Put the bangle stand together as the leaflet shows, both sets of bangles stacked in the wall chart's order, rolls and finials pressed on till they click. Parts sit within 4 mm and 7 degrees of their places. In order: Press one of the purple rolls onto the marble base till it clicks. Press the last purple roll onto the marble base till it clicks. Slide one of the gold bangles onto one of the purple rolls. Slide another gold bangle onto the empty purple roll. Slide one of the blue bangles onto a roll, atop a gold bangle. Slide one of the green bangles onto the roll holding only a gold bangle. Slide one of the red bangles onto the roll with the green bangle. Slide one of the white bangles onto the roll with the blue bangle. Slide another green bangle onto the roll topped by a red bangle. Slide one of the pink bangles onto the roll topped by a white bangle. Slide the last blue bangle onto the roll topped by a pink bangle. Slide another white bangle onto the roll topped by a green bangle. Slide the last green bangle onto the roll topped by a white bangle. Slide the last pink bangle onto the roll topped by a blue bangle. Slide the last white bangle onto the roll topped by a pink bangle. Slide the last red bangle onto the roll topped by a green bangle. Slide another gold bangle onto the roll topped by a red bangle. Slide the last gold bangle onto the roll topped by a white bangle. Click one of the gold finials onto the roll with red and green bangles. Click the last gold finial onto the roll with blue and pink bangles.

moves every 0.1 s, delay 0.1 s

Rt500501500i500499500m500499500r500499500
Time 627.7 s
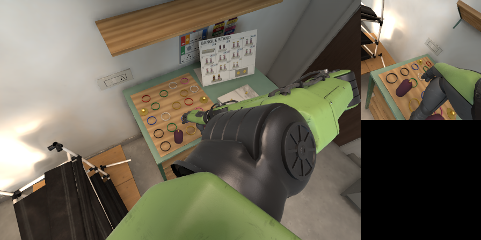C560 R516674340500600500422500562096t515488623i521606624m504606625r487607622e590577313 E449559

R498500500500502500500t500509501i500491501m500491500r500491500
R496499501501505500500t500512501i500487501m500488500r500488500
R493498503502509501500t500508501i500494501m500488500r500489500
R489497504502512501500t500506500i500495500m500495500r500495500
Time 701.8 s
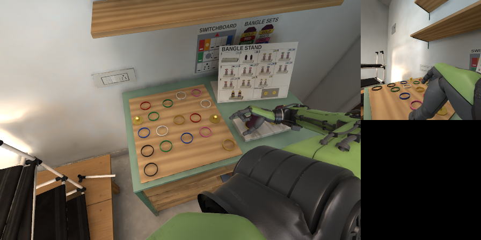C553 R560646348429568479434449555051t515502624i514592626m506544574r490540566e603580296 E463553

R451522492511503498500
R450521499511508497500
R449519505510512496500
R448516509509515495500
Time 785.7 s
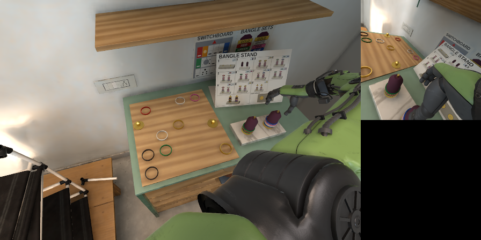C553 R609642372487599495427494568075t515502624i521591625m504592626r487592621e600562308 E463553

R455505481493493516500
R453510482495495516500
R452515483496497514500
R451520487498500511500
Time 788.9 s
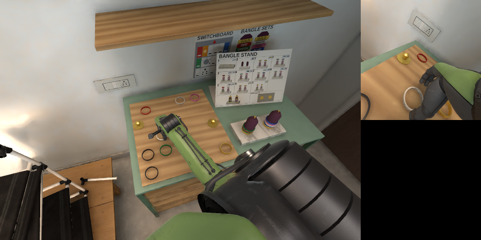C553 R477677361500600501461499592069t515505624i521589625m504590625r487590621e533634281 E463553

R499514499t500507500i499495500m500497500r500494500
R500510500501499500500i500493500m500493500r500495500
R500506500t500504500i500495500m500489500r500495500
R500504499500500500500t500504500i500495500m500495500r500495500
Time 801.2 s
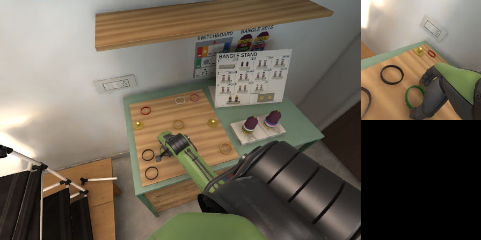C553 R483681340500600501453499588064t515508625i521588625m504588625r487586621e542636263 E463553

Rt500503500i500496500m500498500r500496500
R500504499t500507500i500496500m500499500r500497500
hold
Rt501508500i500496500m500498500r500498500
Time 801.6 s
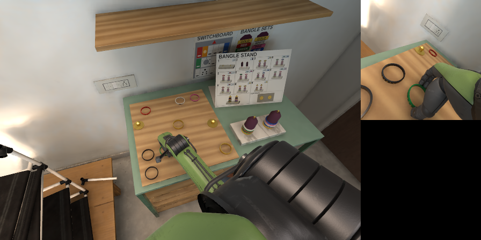C553 R482683340500600500452499588058t514510624i521582626m504584625r487580621e542636263 E463553

R502503501m500498500r500498500
R502498501r500498500
R502491501t502508500i500496500m500498500r500498500
R503480501502500500500t501507499i500495499r500498500
R509472500504501501500i500494499
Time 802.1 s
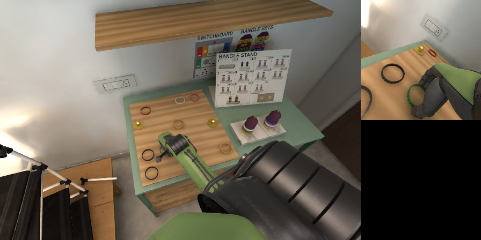C553 R483681340500600500453500588055t514512625i521582626m504582625r487578622e542636263 E463553

R524475500510500502500
R540484501515498503500m500498500
R549495501516495504500
R552503503515492505500
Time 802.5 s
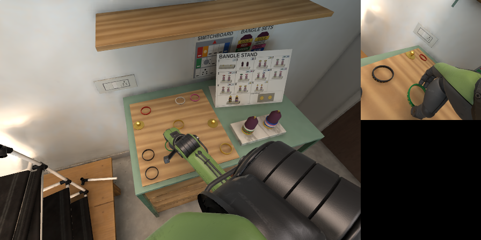C553 R493671341497599514452486587055t515512624i521582625m504582625r487577622e557633261 E463553

R550507504512488506500
R548507505508485506500
R546506507505484505500
R544503508502482505500
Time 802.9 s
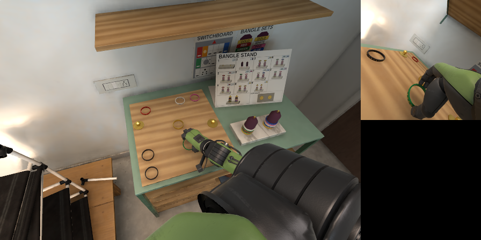C553 R514673343485594530441467574054t515512624i521581625m504582626r487577622e589614265 E463553

R542499509500481504500
R540494510498481503500
R537488511497481502500
R535483511496482502500
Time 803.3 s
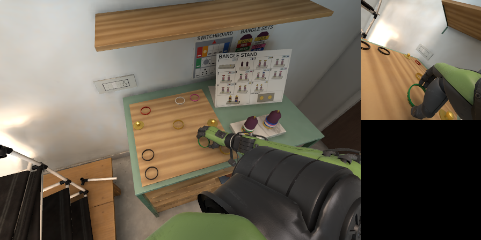C553 R532672347472593525425463555054t515512624i521581625m504582626r487577622e603592281 E463553

R533479511495482501500
R533476511495482500500
R533473511495482499500
R533470512494482497500t499507500
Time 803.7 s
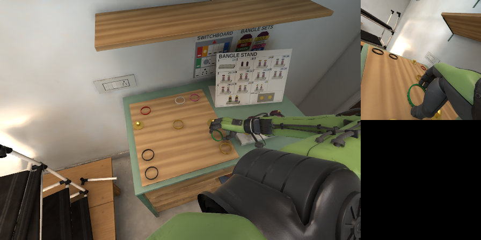C553 R547664351466593510413464535054t515512624i521581625m504582626r487576622e604574297 E463553

R534468512494482496500
R535468513495482495500
R538469515497483492500
R541472517499485489500
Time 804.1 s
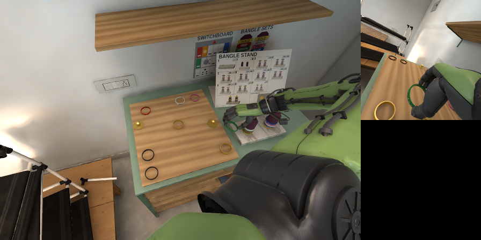C553 R562651356470595494405471513054t513512624i521581625m504582626r487576622e599560310 E463553

R542481518503490487500
R541493518507495486500t502507499i499495500m500498499
R535506515507502486500
R526515511506510489500
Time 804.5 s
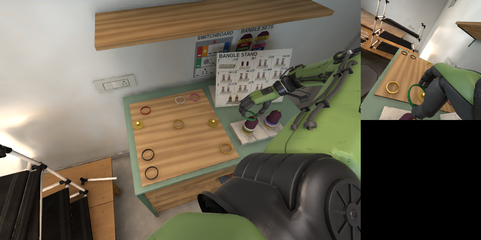C553 R581642364489599494401488497054t513512624i521581625m504581625r487577622e593554318 E463553

R514518507504514493500
R504517502502515497500
R500513500501513499500
R499509500500509500500
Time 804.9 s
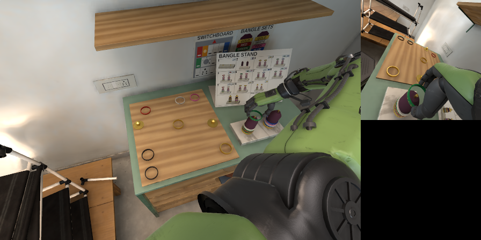C553 R588649368499600500401499515054t514512624i521582625m504581625r487576622e595555316 E463553

R500505500500504500500
hold
hold
Rt499507500m500499500
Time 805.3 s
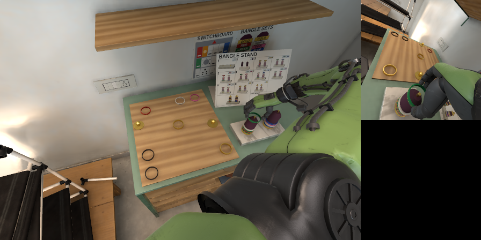C553 R588652367499600500403499523054t514512624i521582625m504581625r487576622e596557315 E463553

R500500500500501500500
R499503500500503500500
R499506499500505500500
R499508499500507500500
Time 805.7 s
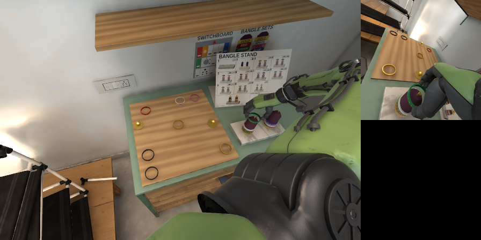C553 R588653368499600500403499526054t513512624i521582625m504582625r487577622e596557314 E463553

R499509500500508500500
R500509500500509500500
R500509500500509501500
R500509500500509501500t502507500
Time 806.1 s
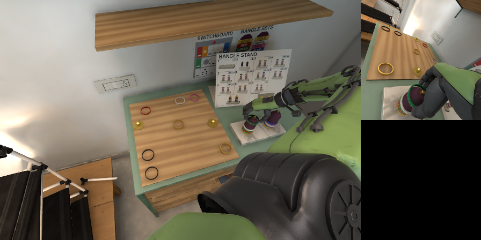C553 R588657367499600500407499538054t513512624i521582625m504582625r487576622e598559312 E463553

R500509500501509500500
R500511500501511499500
R499513500500514500500
R500513500500515500500
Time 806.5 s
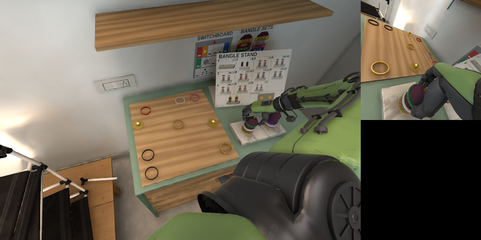C553 R588661367500600501414499552054t514512625i521582625m504582625r487576622e600561309 E463553

R500512500500514500500
R500510500500511500500
R499506500500507500500t500505500i500496500
R499503500500504500500t500502500i500499500m500499500
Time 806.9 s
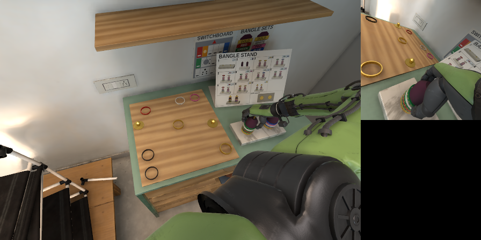C553 R588666367499600501426499567054t514512625i521582625m504582625r487576622e602564306 E463553

Rt500499500i500501500m500501500r500501500
Rt500498500i500502500m500503500r500503500
Rt500497500i500503500m500504500r500504500
Rt500496500i500504500m500505500r500505500
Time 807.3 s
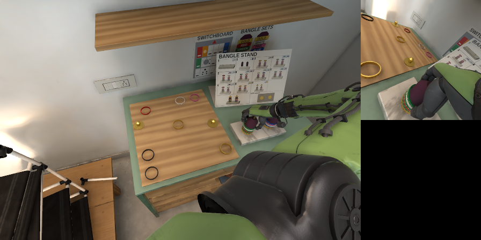C553 R587667367499600501427499569058t514510625i521583626m504584625r487578622e602565305 E463553

Rt501492500i500507500m500507500r500513500
hold
hold
R500497500500496500500t500499500
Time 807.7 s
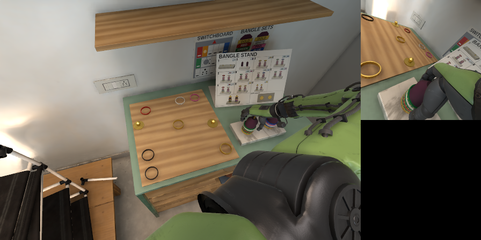C553 R588666367499600501427499569073t515503625i521590626m504591625r487591622e602565305 E463553

R500494500500492500500
R500489500500488500500
R500486500500484500500
R500483500500482500500
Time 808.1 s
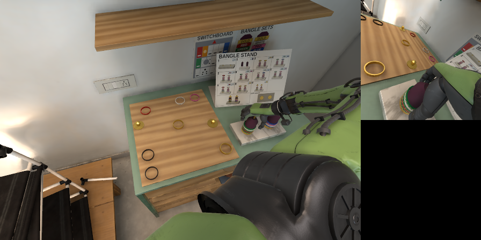C553 R588663367499600501418499558074t515502625i521591626m504591625r487592622e601563307 E463553

R500482499500481500500
R500481499499480500500
R500480500499480500500
R499480500500481500500
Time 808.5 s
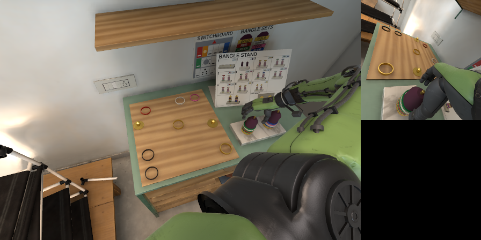C553 R588655367499600500405499532074t515502625i521591626m504591625r487592622e598559312 E463553

R499480500500481500500
R499480500500481500500
R497481502501482501500
R490483512505489503500
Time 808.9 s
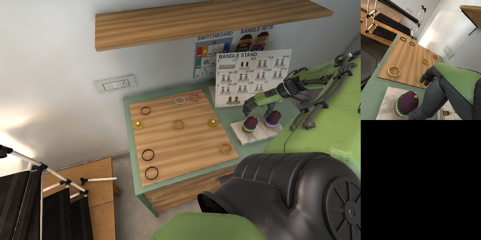C553 R587647368499600501400499504074t515502625i521591626m504591625r487592622e594555317 E463553

R483486521509498505500
R480493524511507506500
R481500523511513507500
R482503522510516507500
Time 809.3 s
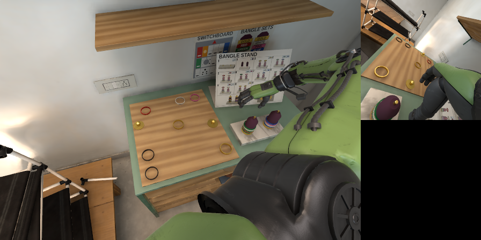C553 R580642377492599514400492504074t515502625i521591626m504591625r487592622e593554318 E463553

R482504522509516507500
R482505522509517507500
R482505521508517507500
R482505520508517507500
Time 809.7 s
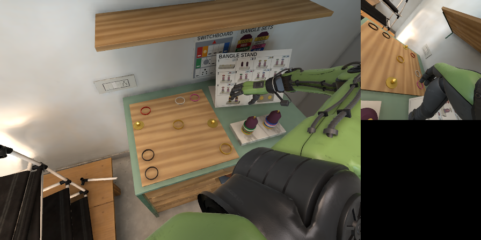C553 R572644387488595530405480525074t515502625i521591626m504591625r487592622e598559312 E463553

R483505520508517507500
R483504520508518507500
R482504520507518506500
R482503519507518506500
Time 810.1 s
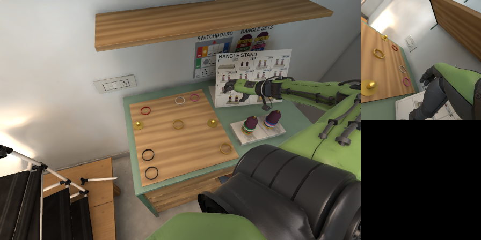C553 R565645396488590543417467545074t515502625i521591626m504591625r487592622e600568308 E463553

R482503519507518506500
R482502518506518506500
R481501518505518506500
R481501517504518506500
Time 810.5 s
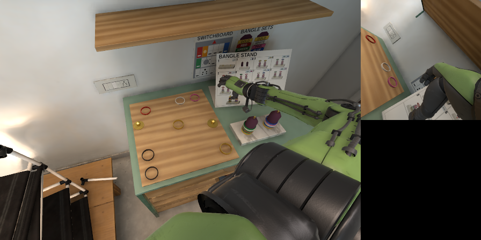C553 R558646404494585553435456562074t515502625i521591626m504591625r487592622e598580304 E463553

R481501518503519505500
R480500518502519505500
R479500519500519505500
R479500519498519505500
